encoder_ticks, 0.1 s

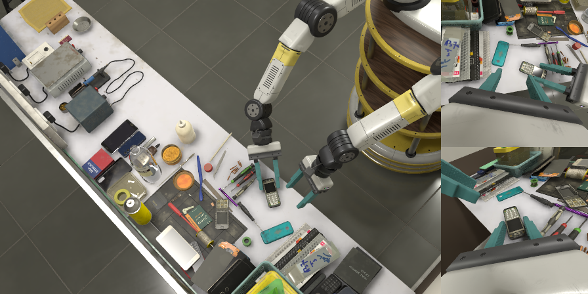R joints 9 80 4 51 72 39 62, 902 -37 18, 54 66 -52, 78 -63 1, 46. L joints 14 66 32 66 128 -26 11, 885 71 91, 54 -21 -82, -36 -93 0, 64. Camera 1282 469 1606, -21 -41 -89, -71 68 -15
2146,2959,2092,2624,2862,2495,2748,46,2202,2795,2409,2803,3502,1754,2177,64

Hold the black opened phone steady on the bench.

2147,2957,2092,2627,2862,2496,2747,46,2202,2795,2409,2803,3502,1754,2177,64
